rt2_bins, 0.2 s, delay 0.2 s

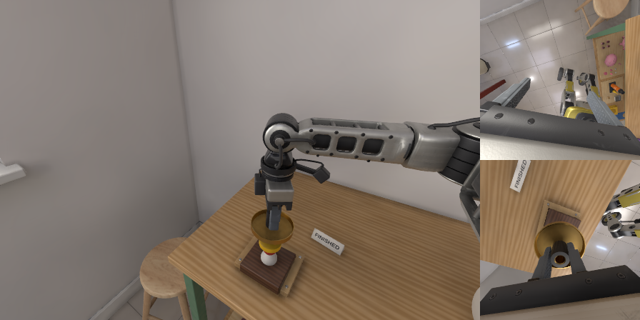R 409 -266 171, 0 0 -100, -89 46 0, 29. L 283 259 359, 0 0 -100, 0 -100 0, 110. Base. Camera 121 -40 518, 79 -39 -48, -44 -90 0

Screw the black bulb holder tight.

0 128 128 128 128 128 169 165 128 128 128 128 128 128 0 128 128 128
